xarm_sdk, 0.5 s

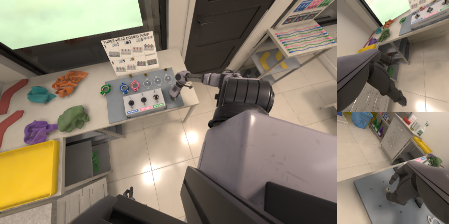R 262 -464 844, 0 0 -100, 44 90 1, 13, tips 15 27 124, 22 66 125, 5 44 74, -11 40 66, -27 37 59. L 250 240 1022, 0 0 -100, -94 34 0, 96, tips 15 12 123, 26 -105 124, 5 -106 125, -16 -106 122, -40 -102 103. Base. Camera 177 -49 1732, 10 -30 -95, -94 -33 0
right.set_servo_cartesian([262.1, -464.2, 844.3, 179.6, 0.1, 154.2])
right.set_gripper_position(113)
right.move_thumb(15.0, 26.9, 124.1)
right.move_index(22.1, 65.5, 125.1)
right.move_middle(5.0, 43.8, 74.2)
right.move_ring(-11.3, 40.2, 65.7)
right.move_little(-27.0, 37.4, 59.3)
left.set_servo_cartesian([249.7, 240.1, 1022.3, 179.8, 0.2, -110.0])
left.set_gripper_position(850)
left.move_thumb(15.0, 12.0, 123.1)
left.move_index(25.9, -105.4, 124.4)
left.move_middle(5.0, -106.2, 125.3)
left.move_ring(-16.1, -106.3, 121.7)
left.move_little(-39.7, -102.0, 103.2)
base.move(0.0, 0.0, 0.0)

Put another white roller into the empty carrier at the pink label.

right.set_servo_cartesian([263.6, -465.0, 828.9, 179.6, 0.1, 154.2])
right.set_gripper_position(61)
right.move_thumb(15.0, 30.9, 124.1)
right.move_index(22.1, 62.5, 125.1)
right.move_middle(5.0, 44.0, 74.2)
right.move_ring(-11.5, 40.2, 65.5)
right.move_little(-27.2, 37.1, 59.1)
left.set_servo_cartesian([249.7, 240.0, 1022.3, 179.8, 0.2, -110.0])
